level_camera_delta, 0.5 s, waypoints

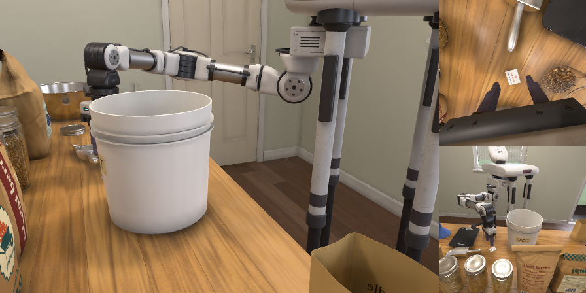R -285 308 875, -3 100 -5, 54 6 84, 55. Camera 387, 0 33 94, 100 1 0

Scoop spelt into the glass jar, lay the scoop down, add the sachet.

R513544490500493488500
